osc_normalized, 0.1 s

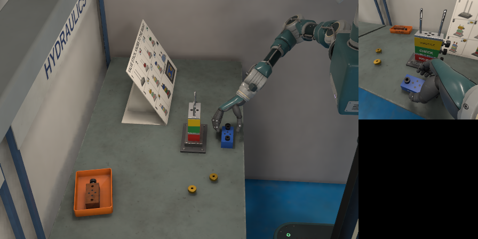R 451 -89 56, -1 57 -82, 100 2 0, 63, tips 15 8 124, 21 85 126, 4 86 125, -13 86 122, -27 85 110. Base. Camera 525 1408 1334, 6 -77 -64, -100 -7 -1

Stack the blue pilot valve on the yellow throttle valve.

[0.002, -0.002, -0.040, 0.000, 0.000, 0.000, -0.31, 0.000, 0.000, 0.000, 0.000, 0.000, 0.000, 0.000, 0.000, 0.000, 0.000, 0.000, 0.000, 0.000, 0.000, 0.000, 0.000, 0.000, 0.000]
